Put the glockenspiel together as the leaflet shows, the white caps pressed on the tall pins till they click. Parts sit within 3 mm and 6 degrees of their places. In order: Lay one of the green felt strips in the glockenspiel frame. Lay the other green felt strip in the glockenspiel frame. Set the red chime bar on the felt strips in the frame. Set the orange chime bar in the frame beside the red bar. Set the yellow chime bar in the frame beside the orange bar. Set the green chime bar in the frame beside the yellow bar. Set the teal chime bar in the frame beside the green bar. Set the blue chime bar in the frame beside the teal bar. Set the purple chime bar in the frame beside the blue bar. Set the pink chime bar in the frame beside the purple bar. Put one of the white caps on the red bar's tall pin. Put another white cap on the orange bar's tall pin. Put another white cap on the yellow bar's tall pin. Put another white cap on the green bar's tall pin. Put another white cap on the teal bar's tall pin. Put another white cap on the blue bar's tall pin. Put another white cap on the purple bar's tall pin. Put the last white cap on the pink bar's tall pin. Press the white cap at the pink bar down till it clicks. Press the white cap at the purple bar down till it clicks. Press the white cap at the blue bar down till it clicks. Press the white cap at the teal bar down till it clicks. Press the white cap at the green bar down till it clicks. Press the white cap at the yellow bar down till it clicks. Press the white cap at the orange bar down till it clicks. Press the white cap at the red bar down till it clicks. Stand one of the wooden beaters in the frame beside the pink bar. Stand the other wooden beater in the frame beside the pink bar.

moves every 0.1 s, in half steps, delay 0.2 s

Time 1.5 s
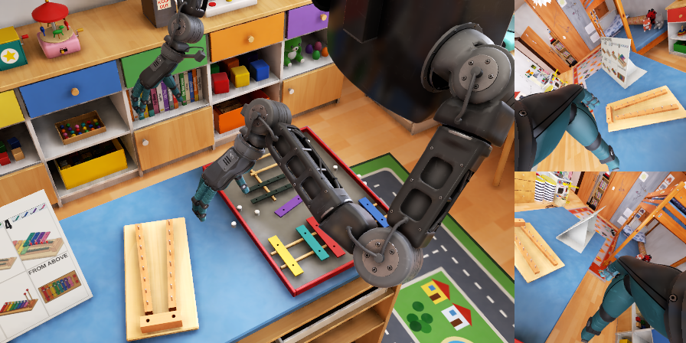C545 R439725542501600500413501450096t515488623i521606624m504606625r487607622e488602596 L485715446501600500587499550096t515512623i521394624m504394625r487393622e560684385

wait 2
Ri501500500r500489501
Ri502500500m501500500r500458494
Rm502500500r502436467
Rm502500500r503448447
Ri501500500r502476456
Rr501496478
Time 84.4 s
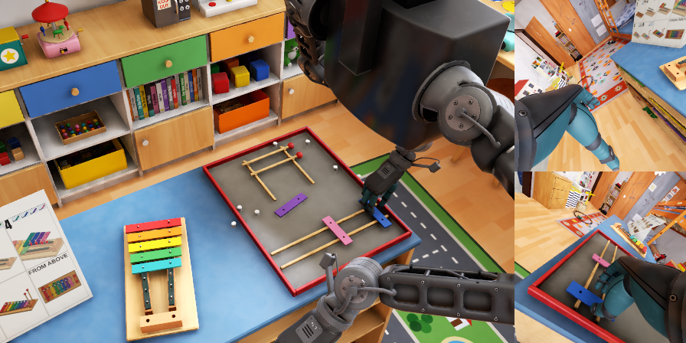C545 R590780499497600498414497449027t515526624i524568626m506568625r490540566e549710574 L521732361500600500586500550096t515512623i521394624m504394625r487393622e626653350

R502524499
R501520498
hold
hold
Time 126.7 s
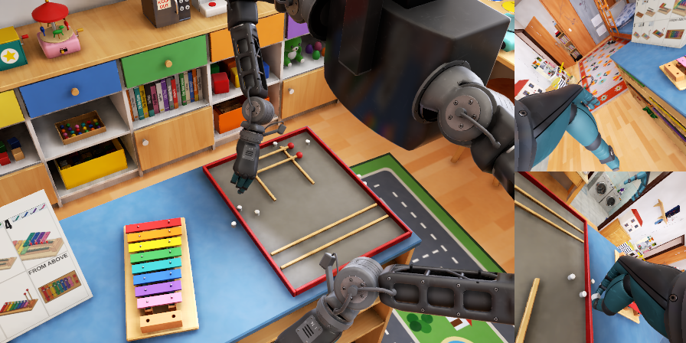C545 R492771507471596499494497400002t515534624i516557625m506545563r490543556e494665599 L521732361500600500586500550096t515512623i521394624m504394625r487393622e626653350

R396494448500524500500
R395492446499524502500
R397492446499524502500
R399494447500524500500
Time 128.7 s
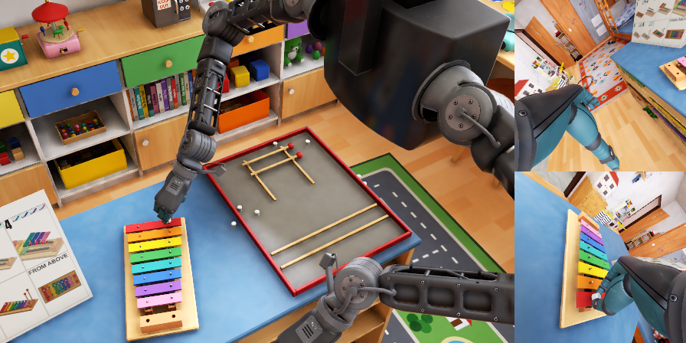C545 R446776483470595509459496409002t515534624i516557625m506545563r490543556e483684579 L521732361500600500586500550096t515512623i521394624m504394625r487393622e626653350

hold
hold
hold
hold
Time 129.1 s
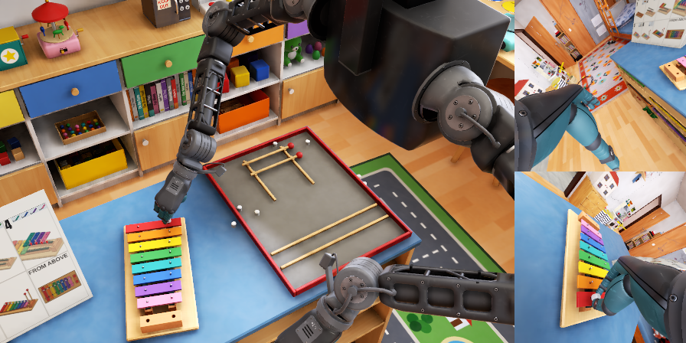C545 R446776484470595509459496409002t515534624i516557625m506545563r490543556e483685579 L521732361500600500586500550096t515512623i521394624m504394625r487393622e626653350

R500492500
R500486500
R499488502
hold
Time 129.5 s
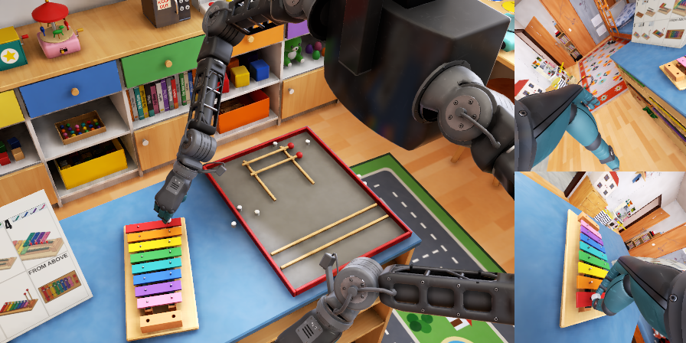C545 R446775483470595509459496409002t515534624i516557625m506545563r490543556e483684579 L521732361500600500586500550096t515512623i521394624m504394625r487393622e626653350

hold
R501500498
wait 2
R502502501499500502500
R502506501499500504500
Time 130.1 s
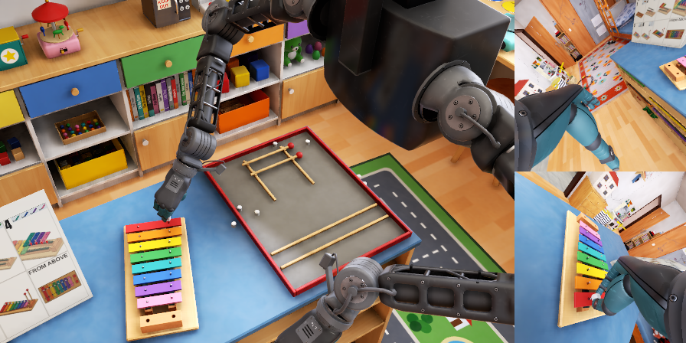C545 R446774484470595509459496409002t515534624i516557625m506545563r490543556e483683579 L521732361500600500586500550096t515512623i521394624m504394625r487393622e626653350

R504508501
R502508501
R498508499
R498510499
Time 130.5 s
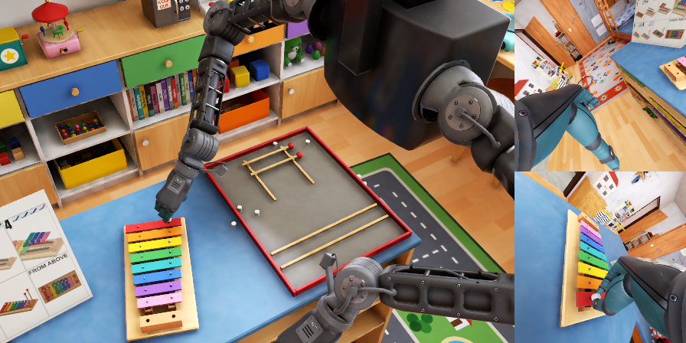C545 R446775484469595509459495409002t515534624i516557625m506545563r490543556e484685579 L521732361500600500586500550096t515512623i521394624m504394625r487393622e626653350

hold
R500504500
hold
R500500500
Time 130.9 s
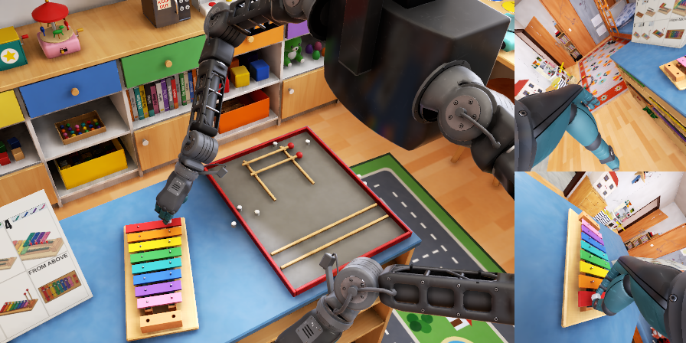C545 R446776484469595509459495409002t515534624i516557625m506545563r490543556e484685579 L521732361500600500586500550096t515512623i521394624m504394625r487393622e626653350

hold
Rt501507498i501494498
Rt501500500i500499500
Rt500498500i500502500
Rt500496500i500504500
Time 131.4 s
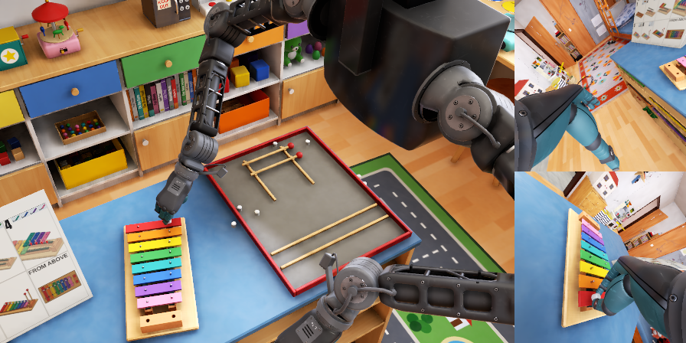C545 R446777484469595509459495409003t515534624i516558626m506545563r490543556e484685579 L521732361500600500586500550096t515512623i521394624m504394625r487393622e626653350

Rt499494500i499507500m500500502r500499502
Ri499507500m500497504r500498506
Rt500498500i499504500m500500505r500497507
Rt500501500m500498505r500498506
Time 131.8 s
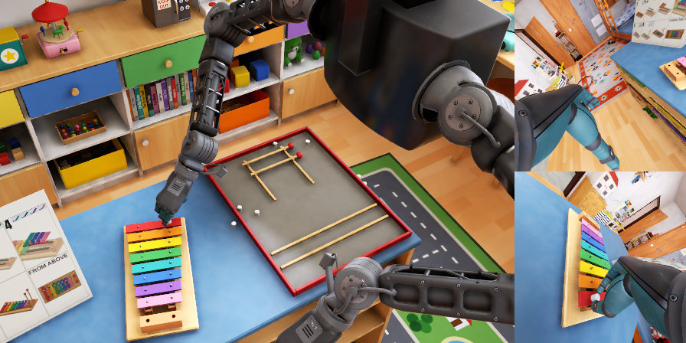C545 R446776484469595509459495409010t515529624i515563626m506545564r490542557e484685579 L521732361500600500586500550096t515512623i521394624m504394625r487393622e626653350

Rm500500507r500499505
Rm500500505r500500503
R500496500m500501504
R500492500
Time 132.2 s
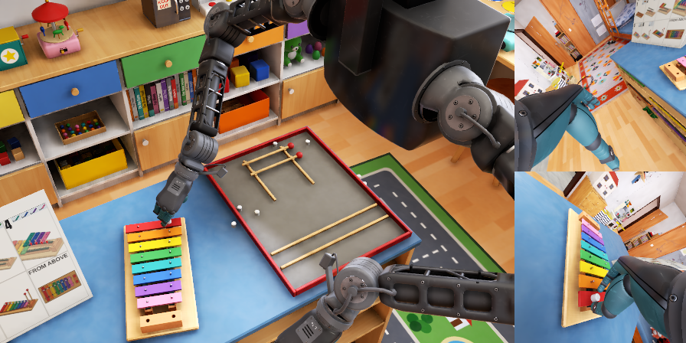C545 R446776484469595509459495409011t515528624i515566626m507543571r490540564e484685579 L521732361500600500586500550096t515512623i521394624m504394625r487393622e626653350

R507480504500498500500m500500502r500500501
R524464509500494500500
R550464520500488500500
R580482533500482500500
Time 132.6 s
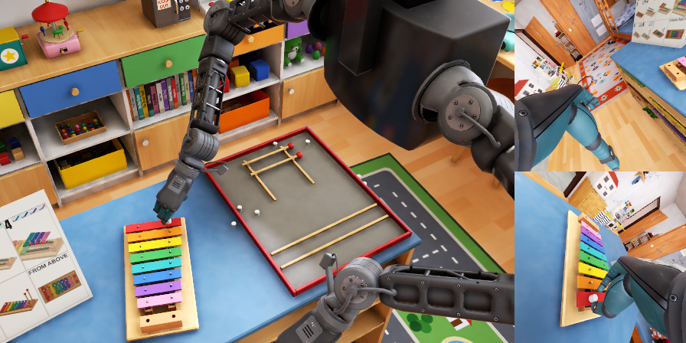C545 R448772484468594508461495408011t515529624i515566626m507543574r490540566e484683581 L521732361500600500586500550096t515512623i521394624m504394625r487393622e626653350

R603500541500478500500
R609506541501476498500
R607506542501476498500
R607504542500476500500
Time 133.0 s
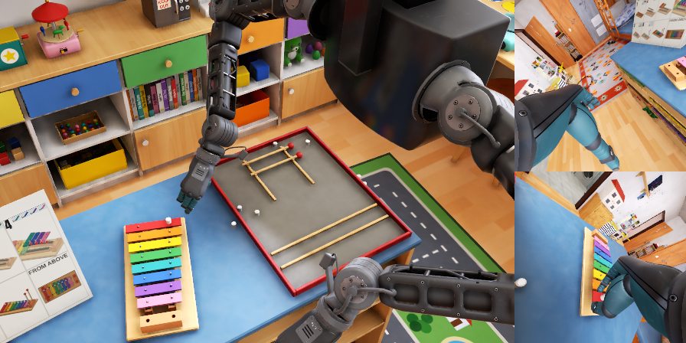C545 R464770491467594504473495404011t515529624i515566626m507543574r490540566e487678588 L521732361500600501586500550096t515512623i521394624m504394625r487393622e626653350

R608504543502476501500e515470527
R609504541502476499500e514474523
R605504542501476498500e517476521
R608506543501476498500
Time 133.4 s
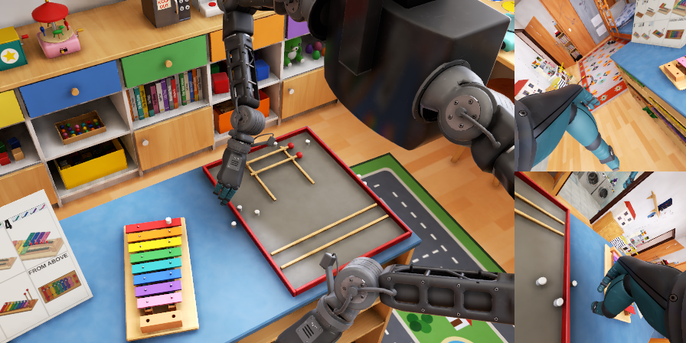C545 R489771500467594499492495400011t515529624i515566626m507543574r490540566e493671596 L521732361500600500586500550096t515512623i521394624m504394625r487393622e626653350

R608504543501476498500
R607504540501476498500
R607504542502474499500
R607504542502476501500
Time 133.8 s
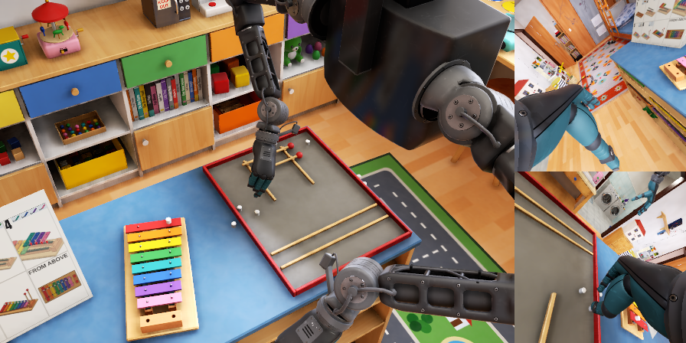C545 R509771508469595494506496400011t515529624i515566626m507543574r490540566e496668599 L521732361500600500586500550096t515512623i521394624m504394625r487393622e626653350

R606504544500476500500
R607504542501476498500
R607504542501476498500
R607504542501476498500
